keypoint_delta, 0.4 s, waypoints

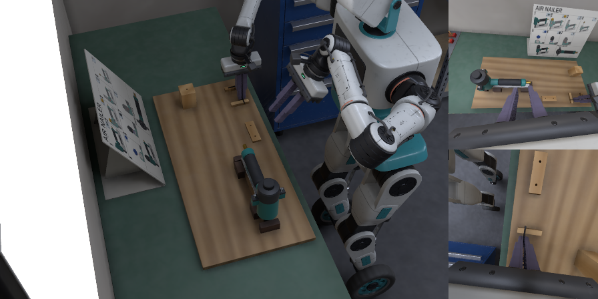R 15 1450 1488, 0 100 0, -96 0 -27, 3. L 112 1193 1148, -54 84 -6, -38 -17 91, 28. Base. Camera 1487, -2 76 65, 100 3 0

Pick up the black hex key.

R499493500497500499506500502 L449505604463466495465478499 B500500500
